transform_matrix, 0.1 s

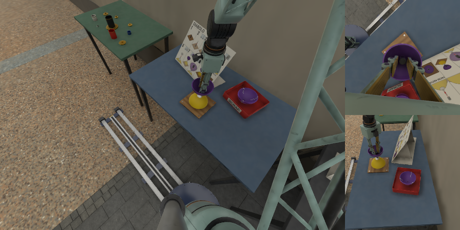R 503 516 165, 0 0 -100, 73 68 0, 35. Camera 25 258 758, 33 35 -88, 73 -68 0
matrix: -0.682 0.731 0.003 0.503 0.731 0.682 0.001 0.516 -0.002 0.003 -1.000 0.165; gripper: 0.035

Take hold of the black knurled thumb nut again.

matrix: -0.899 0.438 0.003 0.503 0.438 0.899 0.002 0.516 -0.002 0.003 -1.000 0.165
